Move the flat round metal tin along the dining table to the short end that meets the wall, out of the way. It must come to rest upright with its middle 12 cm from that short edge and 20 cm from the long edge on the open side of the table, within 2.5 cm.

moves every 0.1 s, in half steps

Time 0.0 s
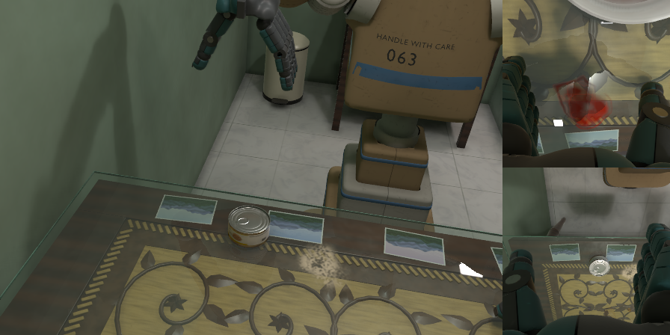C535 R505609497500600501598500482156t500404681i543593684m514593684r486593684l457593684e468574563 L646671392500600500402500518156t500597680i543407683m514407683r486407683l457407683e671633467

R501498506 L503496504
R499498506500472500500t500506500i500494500m500494500r500494500l500494500
R499498506500428500500t500511500i500489500m500489500r500489500l500489500 L502498502
R502496508500404500500t500511500i500489500m500489500r500489500l500489500
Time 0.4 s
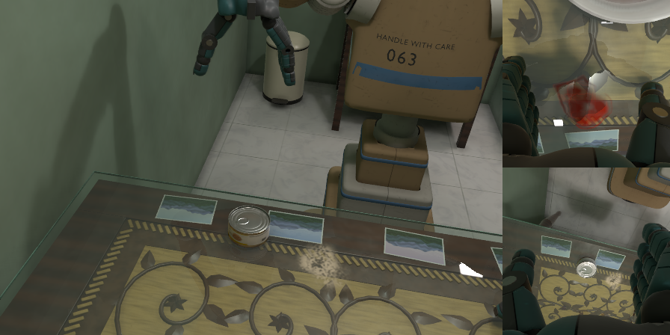C535 R505609497500600501598500518148t500411682i543585684m514585684r486585684l457585684e467575563 L646671393500600500402500518156t500597680i543407683m514407683r486407683l457407683e671633467

R501496506498398500500t500510499i500489500m500489500r500489500l500489500
R501498506498396500500t500509499i500489500m500489500r500489500l500489500
R502498508500398500500t500510499i500491499m500491499r500491499l500491499
R499498506500396500500t500502500i500501500m500501500r500501500l500501500
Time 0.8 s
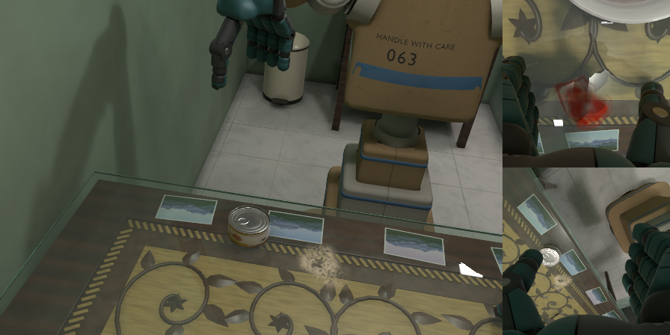C535 R506609497500600501556499583125t500422681i543573684m514573684r486573684l457573684e467575563 L646671393500600500402500518156t500597680i543407683m514407683r486407683l457407683e671633467

R499498504498396500500t500511501i500497500m500497500r500497500l500497500
R501498506498398500500t500503500i500498500m500498500r500498500l500498500
R502496508500396500500t500506501
R501496506500398500500t500514502i500493501m500493501r500493501l500493501
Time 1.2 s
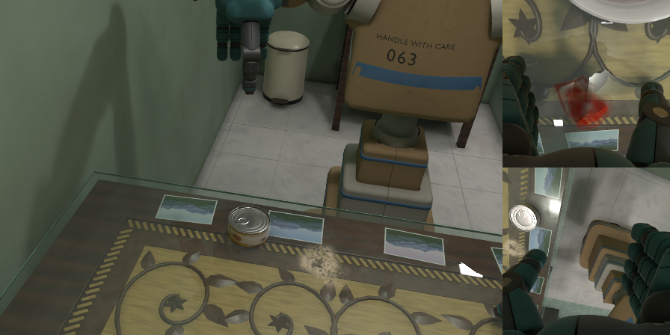C535 R505609497500600501478499598119t500427681i543571684m514571684r486571684l457571684e467575563 L646671393500600500402500518156t500597680i543407683m514407683r486407683l457407683e671633466

R499498506498398500500t500501500i500499500m500499500r500499500l500499500
R501498506498396500500t500507500i500497500m500497500r500497500l500497500
R502496508500396500500t500494498i500502499m500502499r500502499l500502499
R501498506500396500500
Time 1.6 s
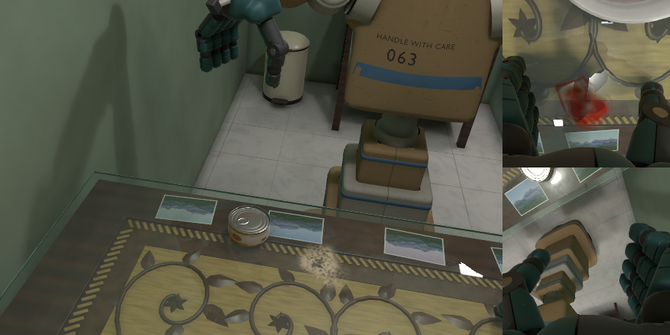C535 R505609497500600501415499553113t500431682i543569684m514569684r486569684l457569684e467575562 L646671393500600500402500518156t500597680i543407683m514407683r486407683l457407683e671633467

R499498504498398500500
R500502500498424500500
R503506493496466501500i500501500m500501500r500501500l500501500
R507518474491492504500
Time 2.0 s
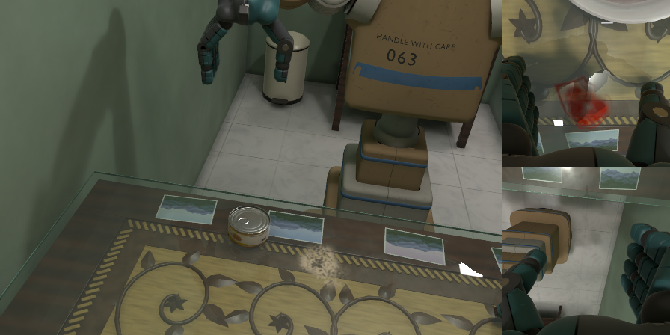C535 R506611495500600499400500509119t500427681i543571683m514571683r486571683l457571683e467577561 L646671393500600500402500518156t500597680i543407683m514407683r486407683l457407683e671633467

R511532455483496506500
R514544442477494507500
R515548436473492508500
R513548436469490508500
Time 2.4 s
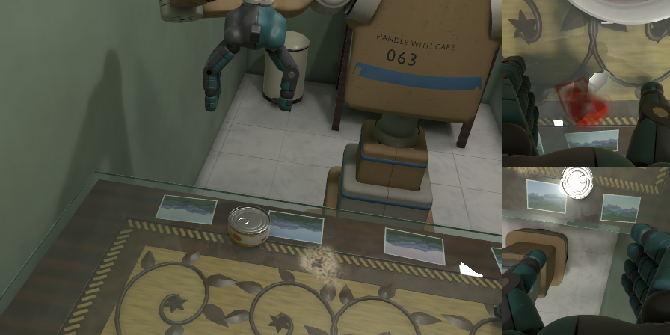C535 R508621480495598481400496504119t500426680i543571683m514571683r486571683l457571683e468593551 L646671392500600500402500518156t500597680i543407683m514407683r486407683l457407683e671633467

R513548436467490509500
R514548440467490509500
R514552438467490509500
R512554438469490508500
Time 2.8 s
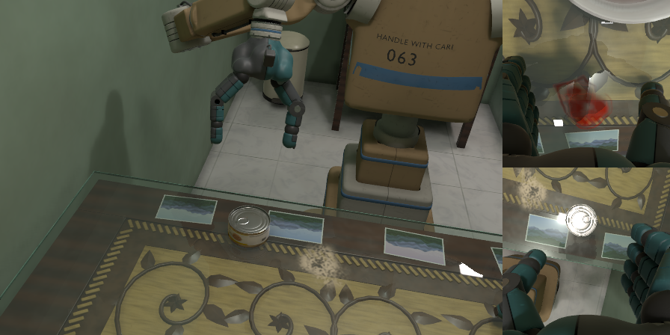C535 R511631467492592461400491498119t500426680i543571683m514571683r486571683l457571683e471610549 L646671393500600500402500518156t500597680i543407683m514407683r486407683l457407683e671633467

R510556441473490508500
R508552451479494506500
R505546466485498505500
R502534479491498504500
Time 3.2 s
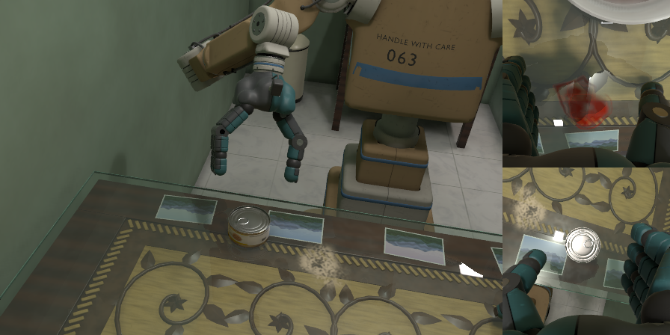C535 R512644455491584447401486494119t500426680i543571683m514571683r486571683l457571683e480633548 L646671392500600500402500518156t500597680i543407683m514407683r486407683l457407683e671633467

R500520490
R502510498
hold
hold
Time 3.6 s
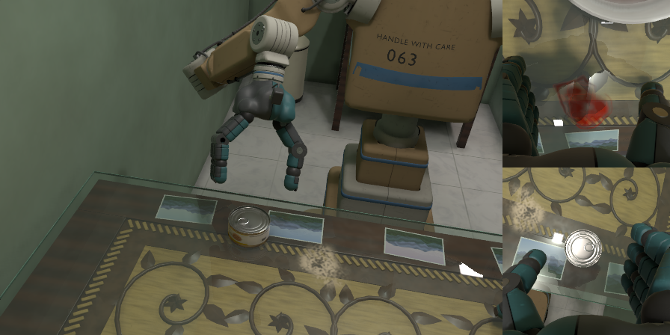C535 R512646454491583446401485493119t500426680i543571683m514571683r486571683l457571683e484638548 L646671392500600500402500518156t500597680i543407683m514407683r486407683l457407683e671633467

hold
hold
hold
R500494502
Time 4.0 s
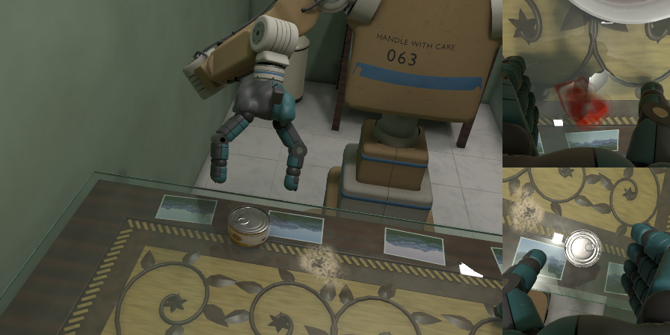C535 R512646454491583446401485494119t500426680i543571683m514571683r486571683l457571683e484638548 L646671392500600500402500518156t500597680i543407683m514407683r486407683l457407683e671633467

R501492504
R501492504
hold
hold
R500506500
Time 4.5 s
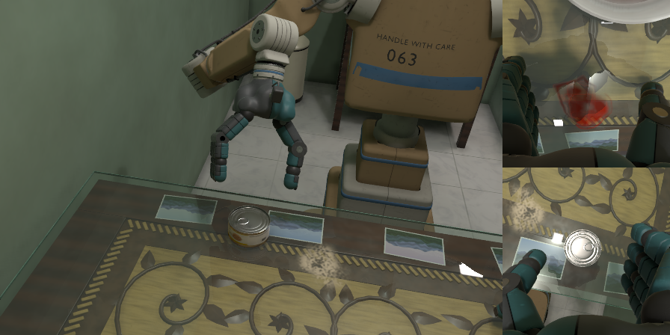C535 R512646454491583446401485494119t500426680i543571683m514571683r486571683l457571683e483637548 L646671392500600500402500518156t500597680i543407683m514407683r486407683l457407683e671633467

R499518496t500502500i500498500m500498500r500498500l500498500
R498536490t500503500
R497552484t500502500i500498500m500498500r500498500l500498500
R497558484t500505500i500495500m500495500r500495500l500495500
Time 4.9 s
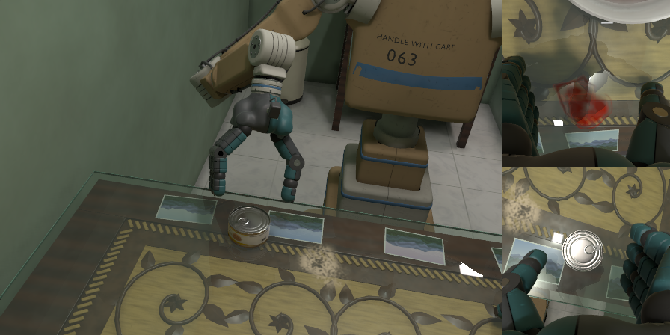C535 R512652452491584446401485493117t500427680i543570683m514570683r486570683l457570683e489646549 L646671392500600500402500518156t500597680i543407683m514407683r486407683l457407683e671633467

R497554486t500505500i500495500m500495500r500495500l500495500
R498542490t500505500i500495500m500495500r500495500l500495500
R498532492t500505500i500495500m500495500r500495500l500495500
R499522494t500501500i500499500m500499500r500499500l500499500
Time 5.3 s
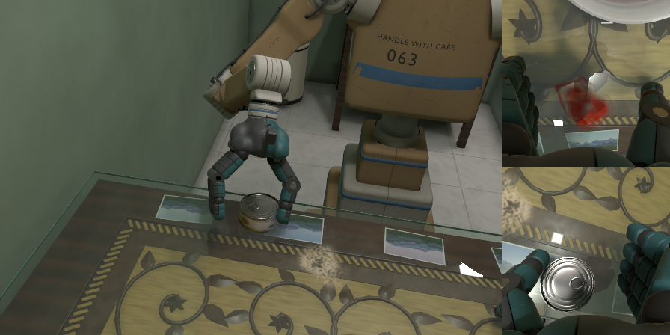C535 R511665448491584446401485493107t500432680i543564683m514564683r486564683l457564683e497654551 L646671392500600500402500518156t500597680i543407683m514407683r486407683l457407683e671633467

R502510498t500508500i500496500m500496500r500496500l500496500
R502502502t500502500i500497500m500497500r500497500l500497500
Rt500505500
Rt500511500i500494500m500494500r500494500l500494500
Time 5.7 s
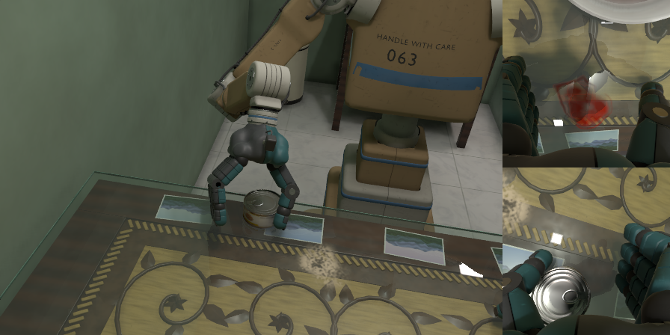C535 R511667448491583446401485494100t500436680i543561683m514561683r486561683l457561683e499656551 L646671392500600500402500518156t500597680i543407683m514407683r486407683l457407683e671633467

Rt500501500i500499500m500499500r500499500l500499500
R502494502t500496500i500503500m500503500r500503500l500503500
R507488505t500489500i500509500m500509500r500509500l500509500
R515480511
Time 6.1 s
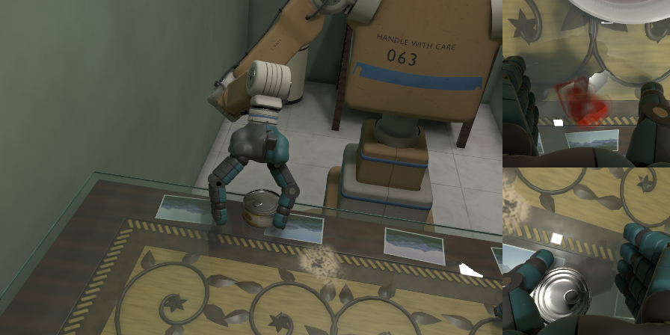C535 R511666448491583446401485494101t500436680i543563683m514563683r486563683l457563683e499656551 L646671392500600500402500518156t500597680i543407683m514407683r486407683l457407683e671633467

R526472525
R532470538500498500500
R530482547
R523498552500498500500t500503500i500497500m500497500r500497500l500497500
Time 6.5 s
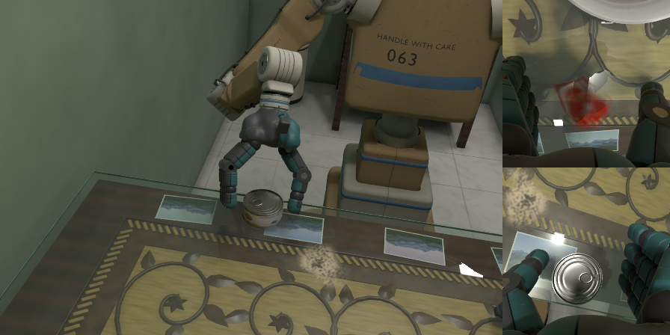C535 R517661456491583445401485493111t500430680i543567683m514567683r486567683l457567683e498656553 L646671392500600500402500518156t500597680i543407683m514407683r486407683l457407683e671633467

R513514542t500503500i500498500m500498500r500498500l500498500
R502522528t500510501i500495501m500495501r500495501l500495501
R499520515t500503500i500497500m500497500r500497500l500497500
R497512507t500507500i500496500m500496500r500496500l500496500
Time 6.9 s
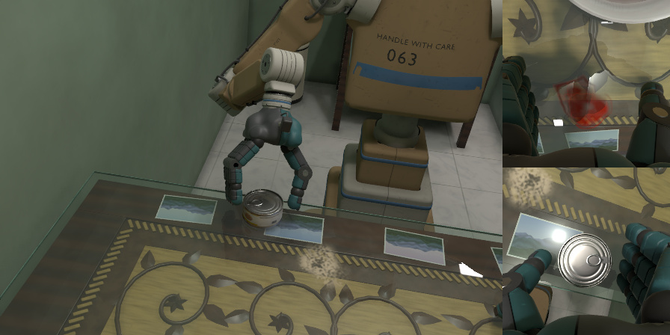C535 R518665462491583445401485493104t500434681i543564684m514564684r486564684l457564684e499657561 L646671393500600500402500518156t500597680i543407683m514407683r486407683l457407683e671633466

R498504502t500499500i500499500m500499500r500499500l500499500
hold
Rt500498500
hold
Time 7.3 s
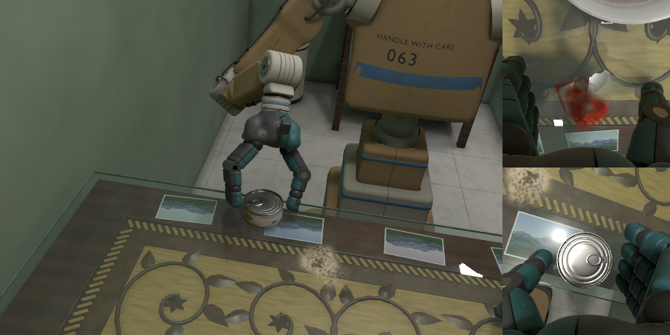C535 R518667462492583445401485492101t500436681i543562684m514562684r486562684l457562684e499658562 L646671392500600500402500518156t500597680i543407683m514407683r486407683l457407683e671633466

R502496502t500502500i500498500m500498500r500498500l500498500
Rt500507500i500492500m500492500r500492500l500492500
Rt500511500i500489500m500489500r500489500l500489500
Rt500511500i500488500m500488500r500488500l500488500
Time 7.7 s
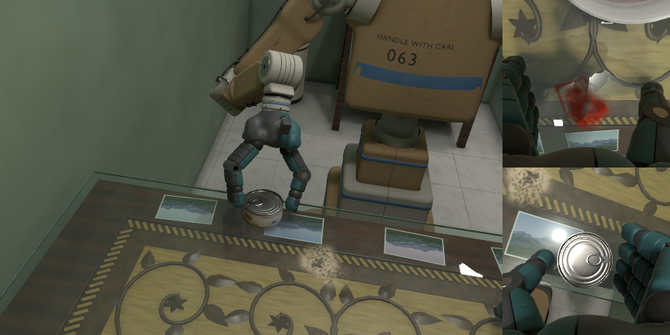C535 R518667462491583445401485492091t500440681i543556684m514556684r486556684l457556684e499658562 L646671392500600500402500518156t500597680i543407683m514407683r486407683l457407683e671633467

Rt500511500i500488500m500488500r500488500l500488500
Rt500500499i500500499m500500499r500500499l500500499
Rt500505500i500500499m500500499r500500499l500500499
Rt500516498i500497499m500497499r500497499l500497499
